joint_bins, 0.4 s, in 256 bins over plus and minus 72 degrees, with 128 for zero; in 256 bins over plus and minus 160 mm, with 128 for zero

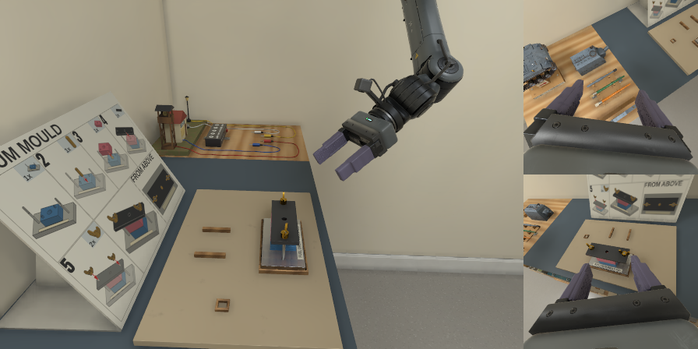R joints 32 80 -122 132 54 -15 -141, 269 -264 172, 75 34 -56, 41 -91 -1, 70. L joints -38 43 38 127 -65 -12 -139, 358 389 248, 57 -35 -74, -64 -75 -14, 94. Torso joints 723. Base. Camera 396 308 432, 2 -89 -45, -100 -3 2

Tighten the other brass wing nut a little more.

done
